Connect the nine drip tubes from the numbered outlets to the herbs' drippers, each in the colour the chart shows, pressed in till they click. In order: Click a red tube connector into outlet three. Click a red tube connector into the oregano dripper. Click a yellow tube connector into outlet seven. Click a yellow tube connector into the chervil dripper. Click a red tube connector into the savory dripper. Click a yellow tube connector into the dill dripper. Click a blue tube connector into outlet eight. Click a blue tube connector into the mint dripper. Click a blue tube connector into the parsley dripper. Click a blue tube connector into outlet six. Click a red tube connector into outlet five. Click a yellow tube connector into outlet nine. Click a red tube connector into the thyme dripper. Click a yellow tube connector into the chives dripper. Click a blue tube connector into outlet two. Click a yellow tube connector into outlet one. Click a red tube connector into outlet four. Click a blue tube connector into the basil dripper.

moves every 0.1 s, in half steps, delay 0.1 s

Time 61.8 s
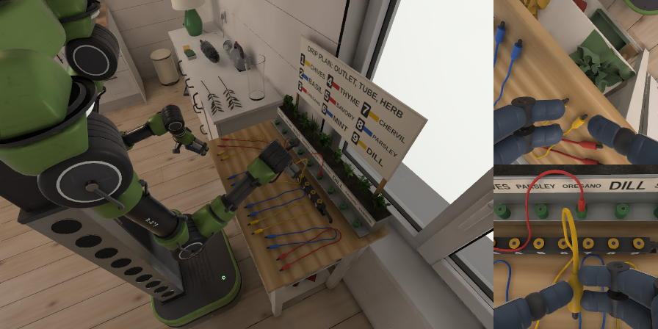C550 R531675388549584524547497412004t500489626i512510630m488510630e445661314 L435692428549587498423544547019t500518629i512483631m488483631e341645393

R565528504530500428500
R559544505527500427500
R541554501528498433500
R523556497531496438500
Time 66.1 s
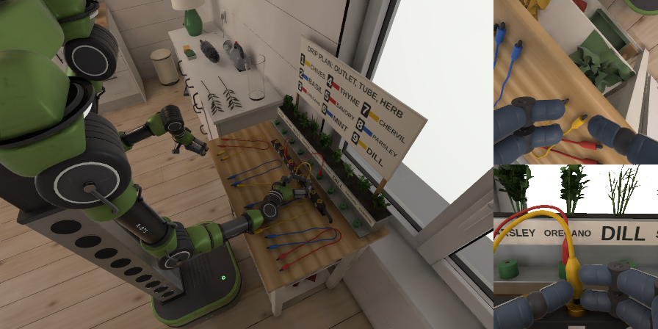C550 R548701390592504539539490408004t500490628i512511631m488511631e438662309 L435692428549587498424545547019t500518629i512483631m488483631e341645393

hold
L504502495
Rt500504498i500494497m500493497
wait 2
R500508500t500505498i500493497m500492496
R500498500500500500500
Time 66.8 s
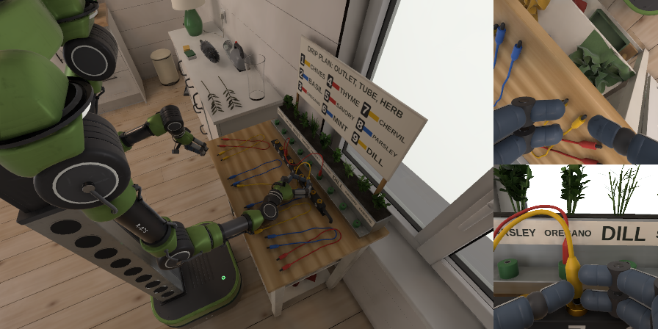C550 R548701390592504539539490408004t500490627i512511631m488511631e438662309 L435692428549587498424545547019t500518629i512483631m488483631e341645393

R500492500t500506497i500492496m500491495
R500484500
R502472499t500507495i500491495m500490494
R504464498
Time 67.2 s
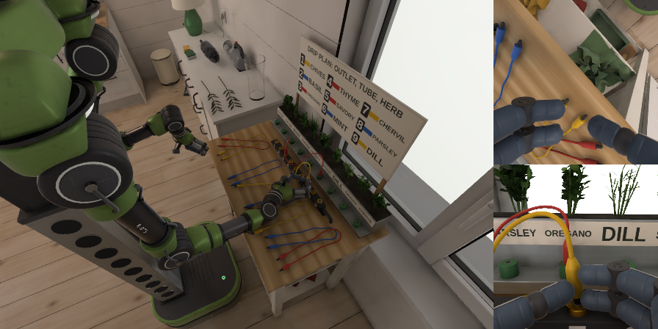C550 R548699390592504539539489409003t500490628i512510631m488510631e436662308 L435692428549587498423544547019t500518629i512483631m488483631e341645393

R503470496501500502500
R504476495t500509495i500491495m500489494
R503486496
Rt500510494i500490494m500489493
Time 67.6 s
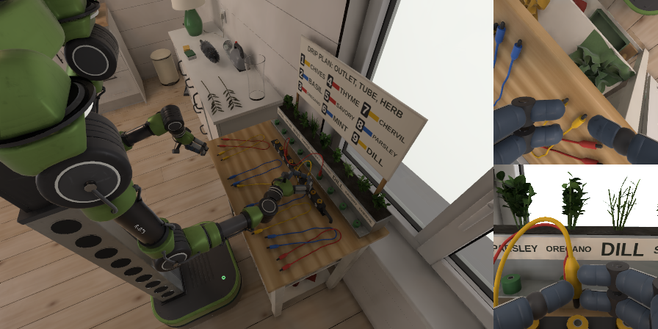C550 R548694390592505539539490409003t500490627i512510631m488510631e435662308 L435692428549587498424545547019t500518629i512483631m488483631e341645393

hold
Rt500511493i500489494m500488493
R502502499
Rt500512492i500489493m500487492
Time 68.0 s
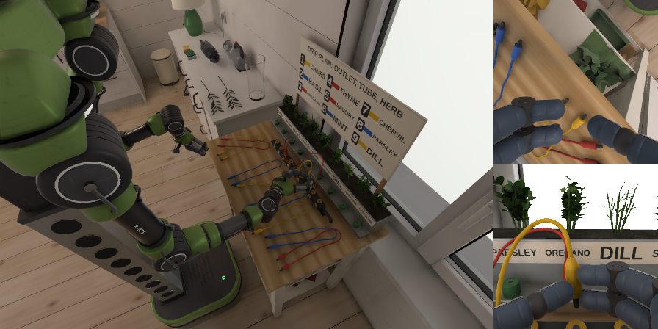C550 R548693390592505539539490408003t500490628i512510631m488510631e435662307 L435692428549587498424544547019t500518629i512483631m488483631e341645393

R502486499
R501458497t500513491i500488492m500486491
R486432496502498504500
R466416491505494509500
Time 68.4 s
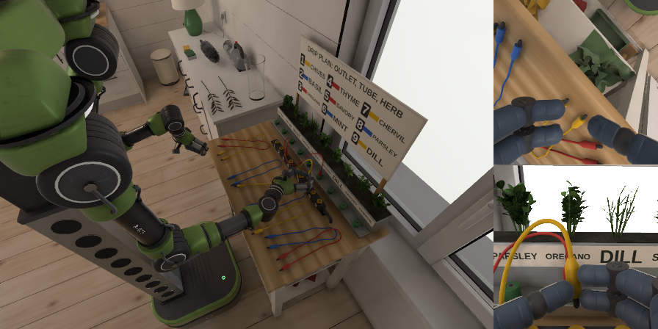C550 R548691390592505539539490409003t500490628i512510631m488510631e434662307 L435692428549587498423544547019t500518629i512483631m488483631e341645393

R433424485508486523500t500514490i500487491m500485490
R401452480508480541500
R381482477505476556500
R373504474500476564500
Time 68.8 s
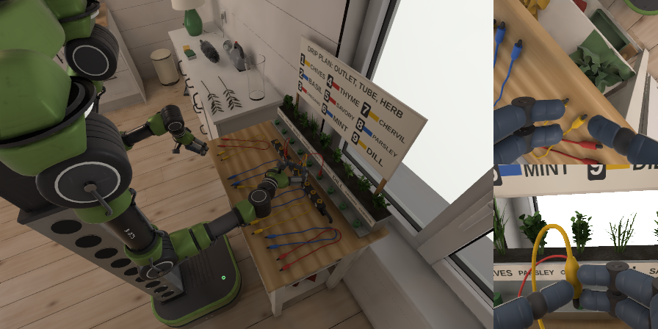C550 R538678389588514545546498411003t500490627i512510631m488510631e425661301 L435692428549587498424544547019t500518629i512483631m488483631e341645393

R374514476491476568500
R374520476484480572500
R375522478477482571500
R376524480470486572500
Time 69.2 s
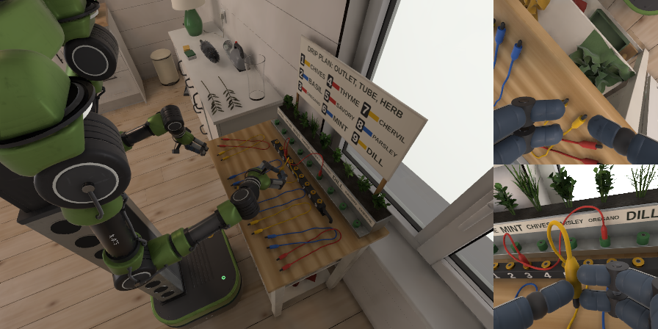C550 R513680385566551555555517418003t500490627i512510631m488510631e412658294 L435692428549587498424545547019t500518629i512483631m488483631e341645393

R383530480464490569500
R393540482457494568500
R411554486452496564500
R432566491449500561500
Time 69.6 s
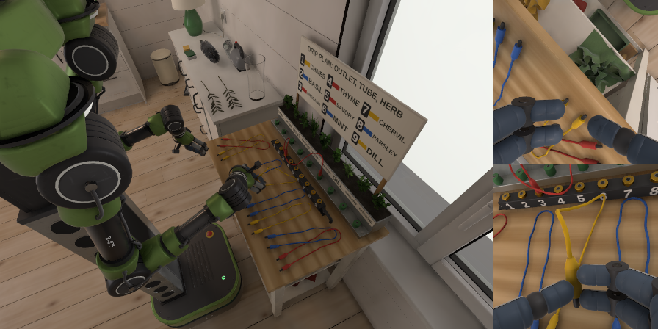C550 R493686382536582543552521417003t500490627i512510631m488510631e414658293 L435692428549587498424545547019t500518629i512483631m488483631e341645393

R455576497447504558500
R478580501445510554500
R492578502447512546500
R499576503458510536500t500514490i500486491m500484489
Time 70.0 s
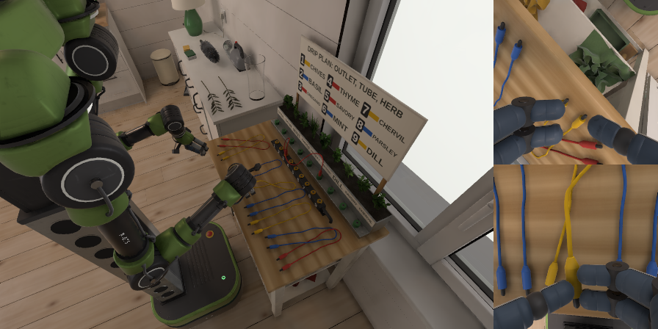C550 R485697381510598518545512412003t500490627i512510631m488510631e424661298 L435692428549587498424544547019t500518629i512483631m488483631e341645393

R502572499471508522500
R502568499
R501554497
R501534497
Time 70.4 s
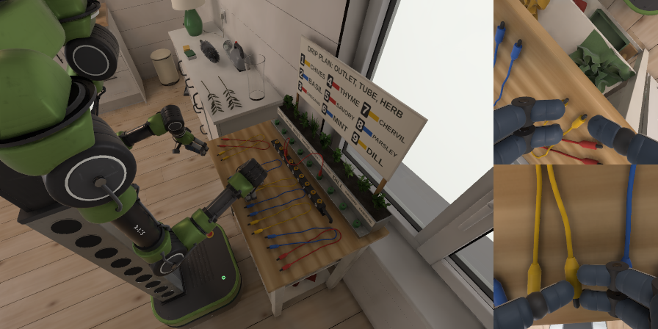C550 R484709381494600498539500408003t500490627i512510631m488510631e432662305 L435692428549587498423544547019t500518629i512483631m488483631e341645393

hold
hold
hold
R503514496499500503500t500511493i500489494m500488492
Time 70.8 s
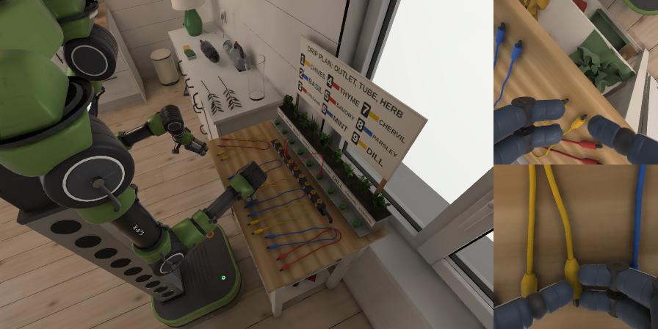C550 R484712381495600498539500408003t500490627i512510630m488510631e432662305 L435692428549587498424545547019t500518629i512483631m488483631e341645393

R503516496498500505500t500504498i500496498m500496497
R503510496t500499500i500501500m500501500
R503500496t500498500i500502500m500502500
R503486496t500496501i500504501m500504501
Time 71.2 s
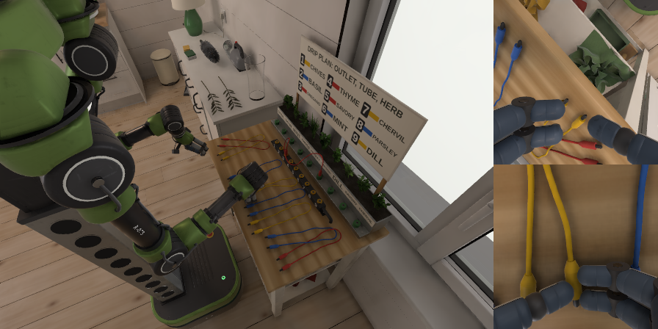C550 R484712381493600497539500408004t500490626i512510630m488510631e433662306 L435692428549587498424545547019t500518629i512483631m488483631e341645393

R504470498t500495501i500505501m500505500
R502456499t500494502i500505501m500506500
R502452499t500496502i500504500m500504499
R502452499i500502500
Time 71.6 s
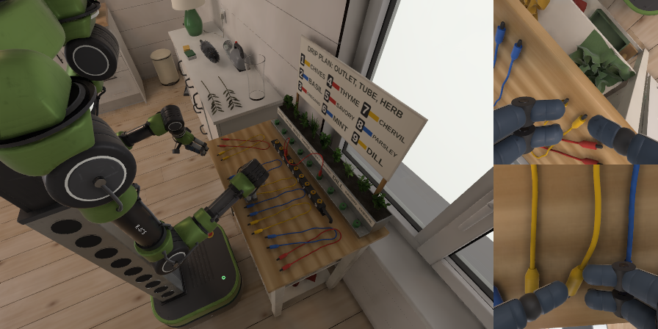C550 R484708381492600497539500408014t500484627i512515631m488515631e433662306 L435692428549587498423544547019t500518629i512483631m488483631e341645393

R502454499
R502468499t500500501
hold
R501498497
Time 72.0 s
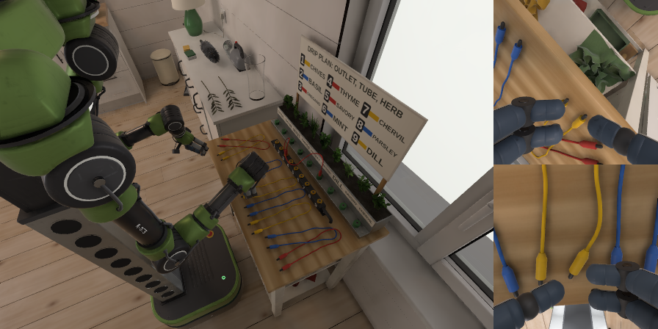C550 R485700381493600497539500408018t500482629i512517631m488517631e434662307 L435692428549587498424544547019t500518629i512483631m488483631e341645393

hold
hold
hold
hold
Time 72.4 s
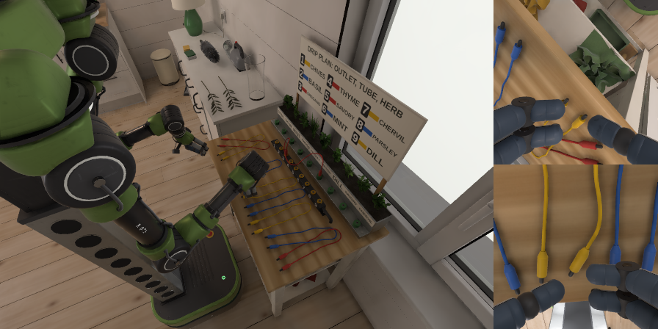C550 R485700381492600497539500408018t500482629i512517631m488517631e434662307 L435692428549587498424544547019t500518629i512483631m488483631e341645393

hold
R501502497
hold
hold
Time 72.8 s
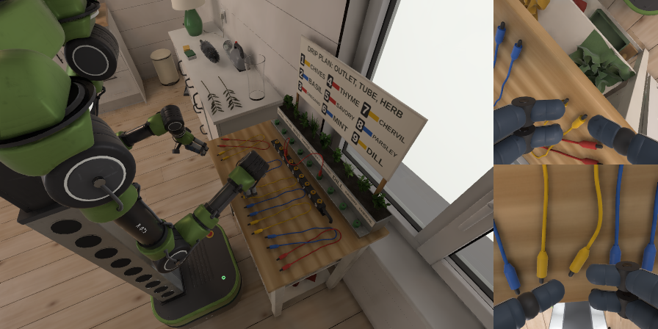C550 R485700381492600497539500408018t500482629i512517631m488517631e434662307 L435692428549587498424544547019t500518629i512483631m488483631e341645393

hold
hold
hold
R501506497500512500500
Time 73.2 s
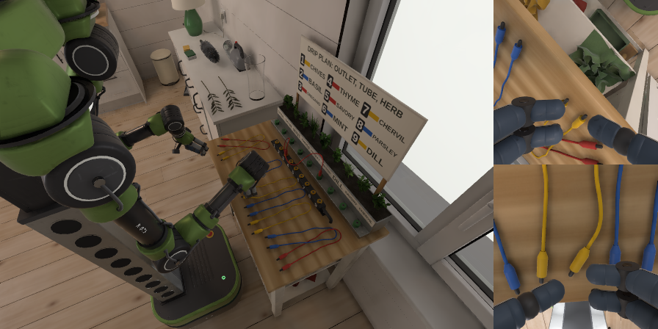C550 R485700381492600497539500408018t500482629i512517631m488517631e434662307 L435692428549587498424544547019t500518629i512483631m488483631e341645393

R502510495499524498500
R501514493501534497500
R502516492501540497500
R502518492502542499500
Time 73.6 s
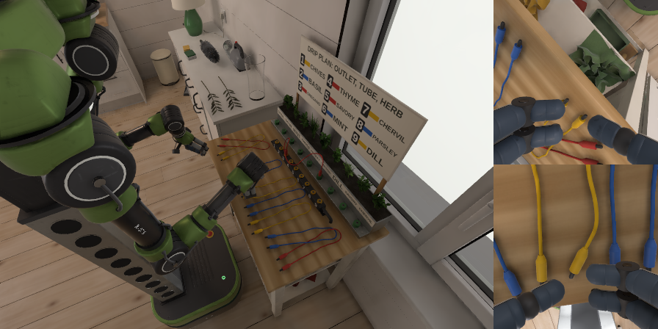C550 R485701381493600497529500404018t500482629i512517631m488517631e433662306 L435692428549587498423544547019t500518629i512483631m488483631e341645393

R502518492500544500500
R503518494500544500500
R502518495501542497500
R502518495501538497500
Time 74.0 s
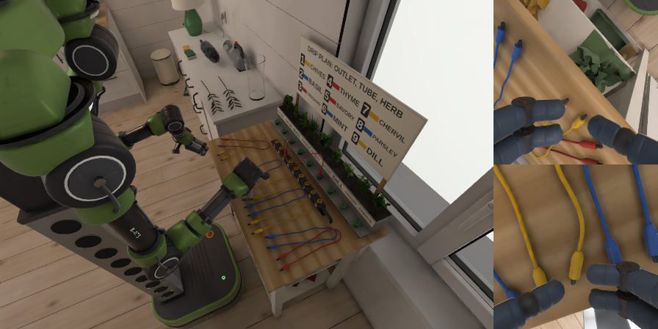C550 R485704380492600500500500400018t500482629i512517631m488517631e428661301 L435692428549587498424544547019t500518629i512483631m488483631e341645393

R502518495501532497500
R502526495
R501534497500510500500
R501534497
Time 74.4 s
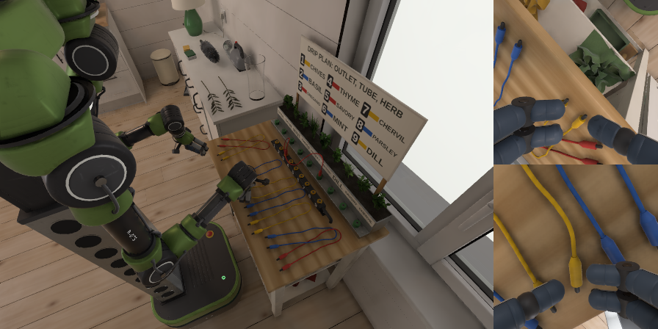C550 R485707380494600501484500401018t500482629i512517631m488517631e426661299 L435692428549587498424544547019t500518629i512483631m488483631e341645393

R502528499
R503520501
R503514505
R504510512
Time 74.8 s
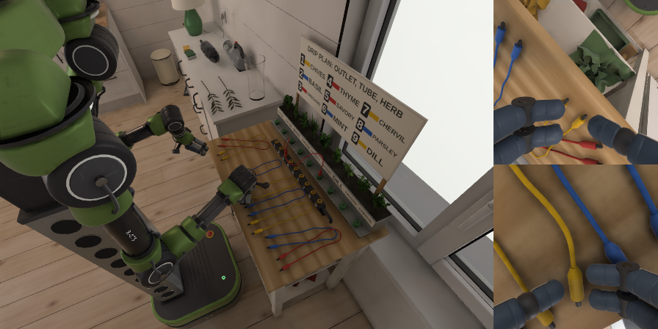C550 R485711380493600501483500402018t500482629i512517631m488517631e426661299 L435692428549587498424544547019t500518629i512483631m488483631e341645393

R503510514
R505516513
R504520512
hold
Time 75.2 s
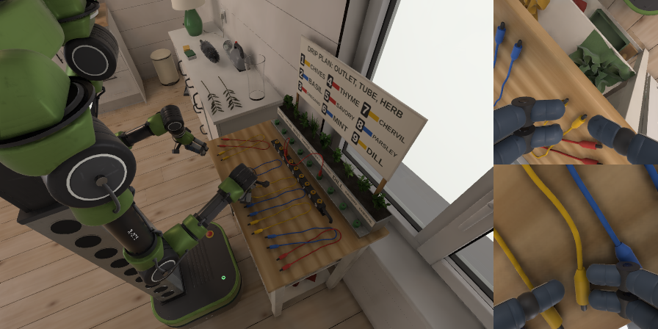C550 R485713383493600501482499402018t500483629i512517631m488517631e428661300 L435692428549587498424545547019t500518629i512483631m488483631e341645393

Rt500498501
R502510499t500503502i500496501m500495500
hold
R502510499i500496501m500495500
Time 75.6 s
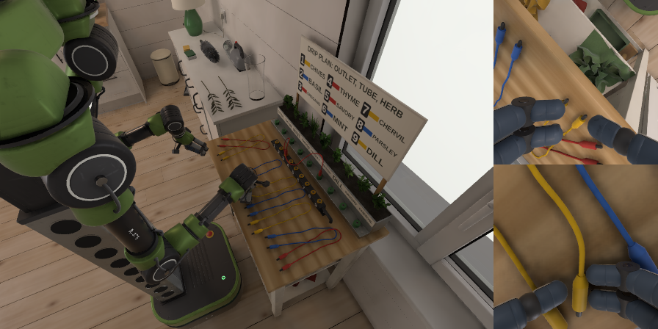C550 R486713384494600501483500402014t500485628i512516630m488516631e428661300 L435692428549587498424545547019t500518629i512483631m488483631e341645393

Rt500504501i500495500m500495500
Rt500502499i500498499m500498499
Rt500508495i500493497m500493496
Rt500515489i500487493m500487492
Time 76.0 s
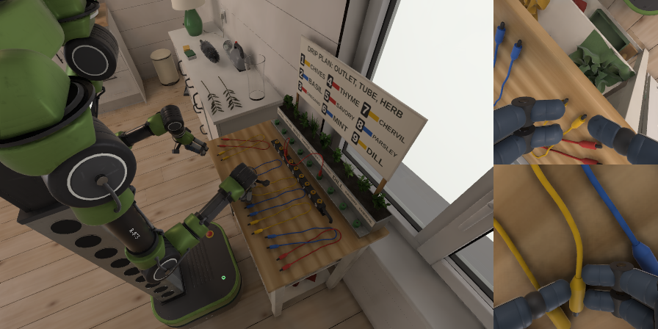C550 R486713384494600502483501402008t500488629i512513631m488512631e428661301 L435692428549587498424545547019t500518629i512483631m488483631e341645393

Rt500517489i500486493m500486492
hold
Rt500515490
hold
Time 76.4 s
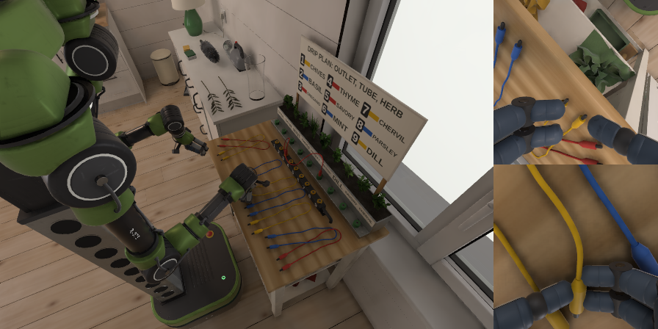C550 R486713384494600501483500402004t500490627i512512629m488512630e428661301 L435692428549587498424545547019t500518629i512483631m488483631e341645393

hold
R502504495
R502496495
R501486497
R501476497
R501466497
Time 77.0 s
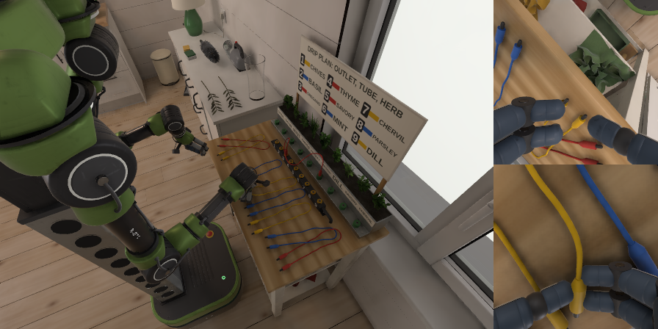C550 R486712384493600501483500402004t500490627i512512630m488512630e428661301 L435692428549587498423544547019t500518629i512483631m488483631e341645393

R501462497
R501468497
R501482497
hold
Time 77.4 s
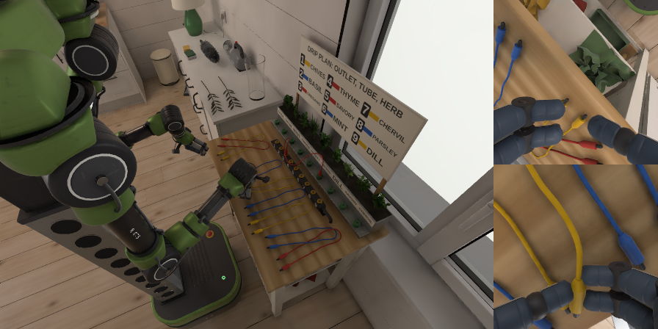C550 R486706384494600501483500402004t500490627i512512630m488512630e429661301 L435692428549587498424545547019t500518629i512483631m488483631e341645393

R501500497
hold
hold
R501470497503490494500
R501438497506480486500
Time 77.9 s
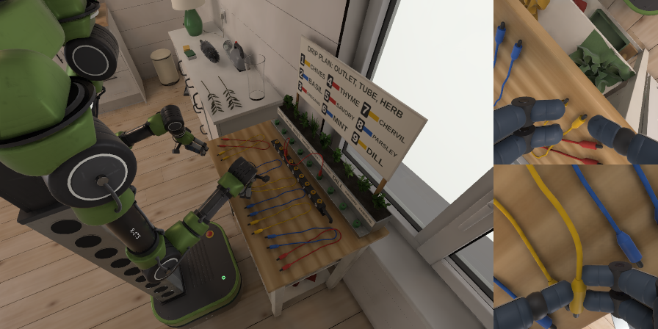C550 R486705384494600501483500401004t500490627i512512630m488512630e429661301 L435692428549587498424544547019t500518629i512483631m488483631e341645393

R508402498509464475500
R522386499509454466500
R558394503507452462500
R592414508504454464500
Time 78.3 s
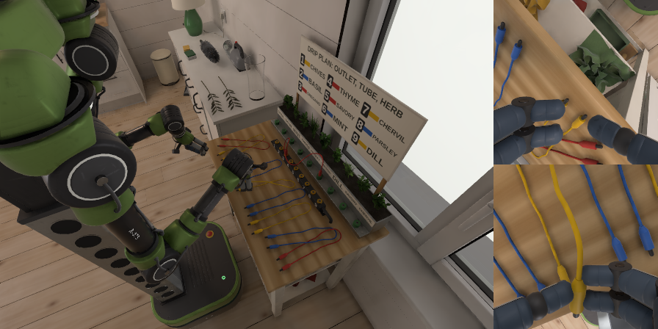C550 R490686384511599507508506401004t500490627i512512630m488512630e429661302 L435692428549587498424545547019t500518629i512483631m488483631e341645393

R621444511499456469500
R637464511496458475500
R644478512491456480500
R644482512492456481500
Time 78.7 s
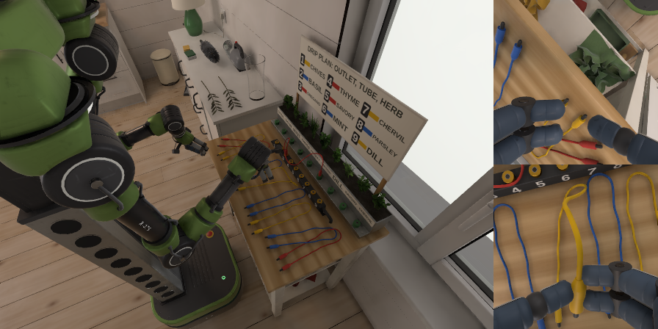C550 R508679386524597510531503405004t500490627i512511630m488512630e438662310 L435692428549587498424545547019t500518629i512483631m488483631e341645393

R632486509499462473500
R616490509511472465500
R596498506521484450500
R584506505528494438500
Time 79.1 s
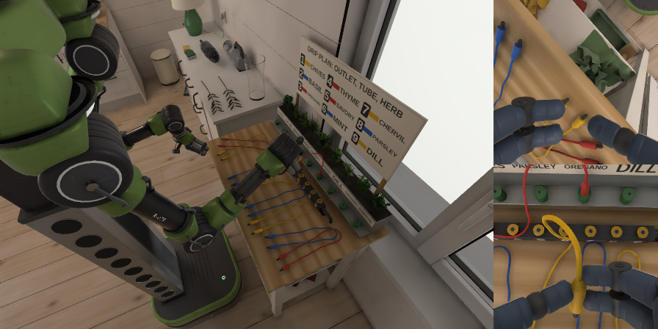C550 R533676389540590520551496414004t500490627i512511630m488512630e453659318 L435692428549587498423544547019t500518629i512483631m488483631e341645393

R577524504529498426500
R572540503527500422500
R553552501530498423500
R531558499536496427500
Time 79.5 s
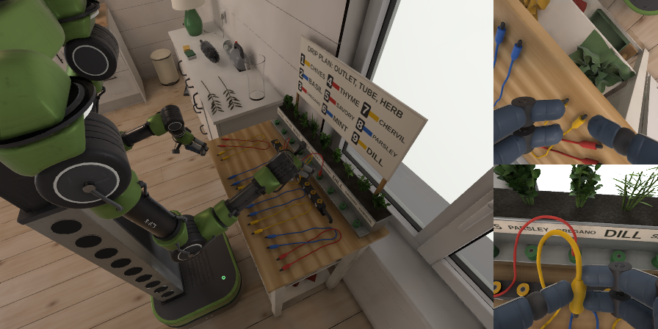C550 R545679391568566532549490414004t500490627i512511630m488512630e446661314 L435692428549587498424544547019t500518629i512483631m488483631e341645393

R513560495532500433500
R505560493526506439500
R502560492514510454500
R502558495507508471500
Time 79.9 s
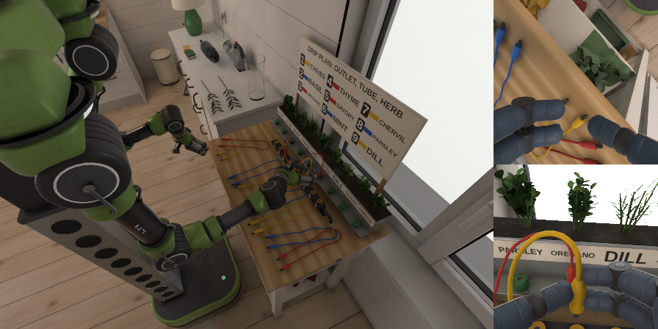C550 R549688391587529541546487412004t500490627i512511630m488512630e436662308 L435692428549587498423544547019t500518629i512483631m488483631e341645393

R502542495501506486500
R503524496
R501510497
hold
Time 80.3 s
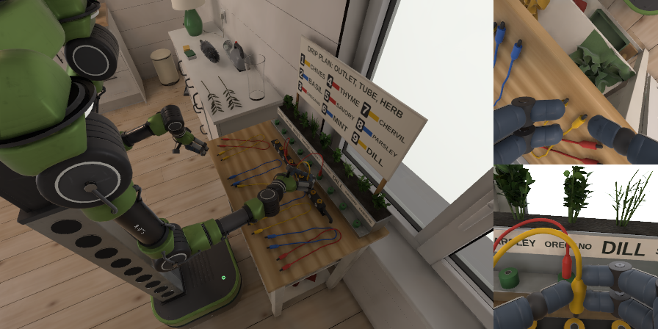C550 R549693391590520538541485410004t500490627i512511630m488512630e435662308 L435692428549587498423544547019t500518629i512483631m488483631e341645393

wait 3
R501504497
hold
R500504496
hold
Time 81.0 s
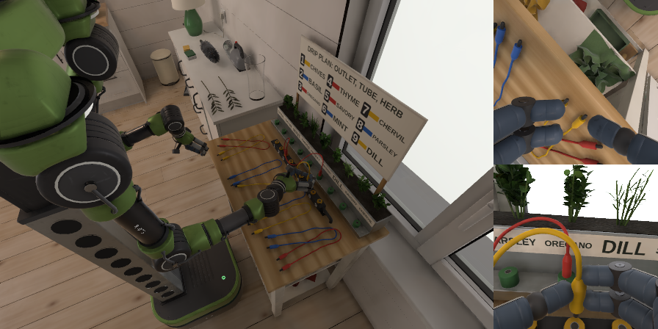C550 R549694391590520538541484410004t500490627i512511630m488512630e435662308 L435692428549587498423544547019t500518629i512483631m488483631e341645393

hold
R498510496501500502500
R494518494502500504500
R495520496
R498516496
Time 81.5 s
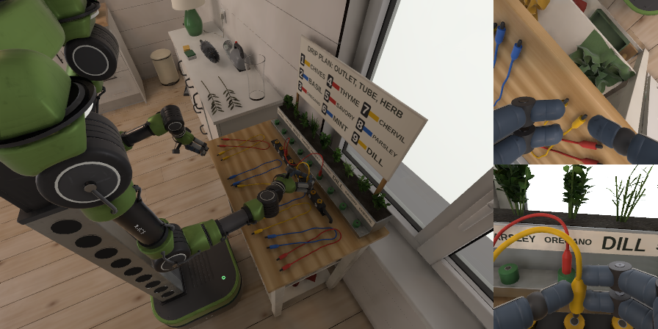C550 R548695390590521538541485410004t500490627i512511630m488512630e435662307 L435692428549587498423544547019t500518629i512483631m488483631e341645393

R504514498
R506512499
R506514499
R504512498
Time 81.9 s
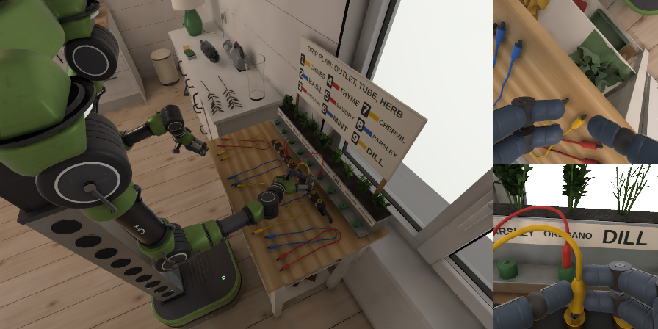C550 R549697391590522538541486410004t500490627i512511630m488512630e435662308 L435692428549587498424544547019t500518629i512483631m488483631e341645393

R501514497
R501516497
R501516497
hold
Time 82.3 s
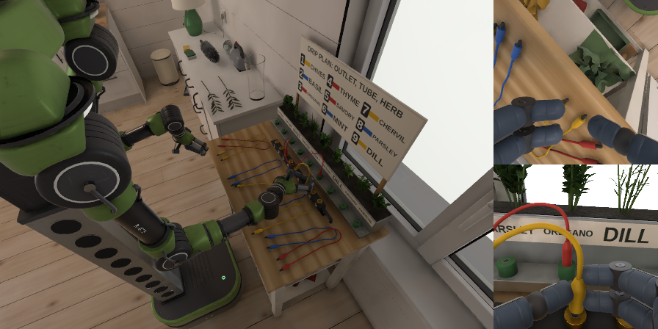C550 R549698391590521538541486410004t500490627i512512630m488511630e436662308 L435692428549587498424545547019t500518629i512483631m488483631e341645393

hold
hold
R501514497
R500518496
R500524496
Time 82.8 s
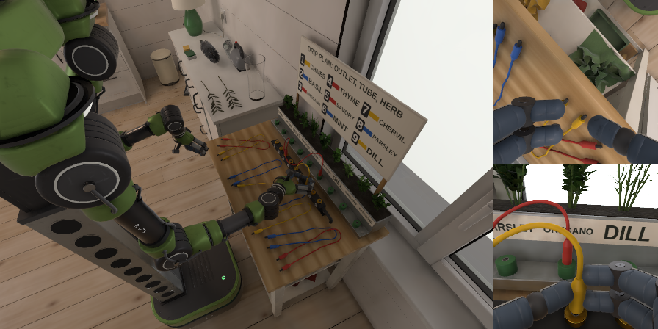C550 R549699391590521538541486410004t500490627i512512630m488511630e436662308 L435692428549587498424545547019t500518629i512483631m488483631e341645393

R500526496
R498530496
R500528496
R500526496
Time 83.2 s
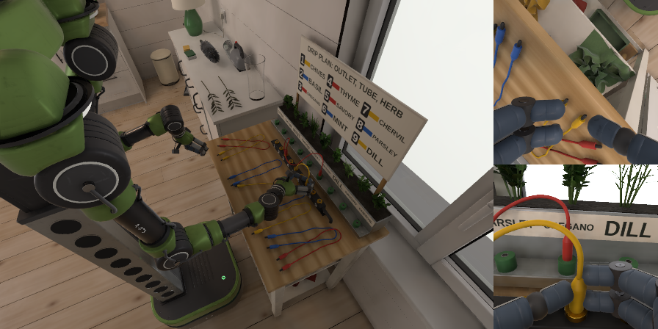C550 R549700391590521538541486410004t500490627i512512630m488512630e437662309 L435692428549587498424545547019t500518629i512483631m488483631e341645393

hold
hold
hold
R500514496
R500506496500500500500
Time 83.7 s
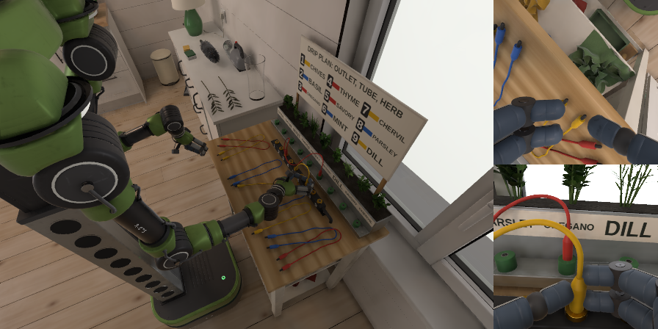C550 R549700391590521538541485410004t500490626i512512630m488512630e437662309 L435692428549587498424545547019t500518629i512483631m488483631e341645393

R500504496t500509494i500491495m500491495
Rt500499500i500499499m500499499
Rt500493502i500505500m500505500
Rt500492503m500506501
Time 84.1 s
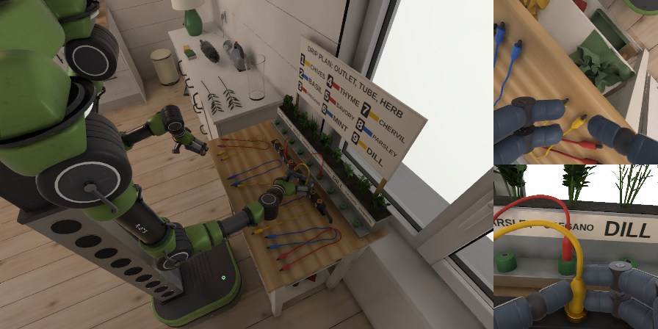C550 R549700391590521538541485410006t500489627i512512630m488512630e436662308 L435692428549587498424544547019t500518629i512483631m488483631e341645393

Rt500493503i500505501
R501502497t500497501
R489500492i500501500
R473500487m500500499
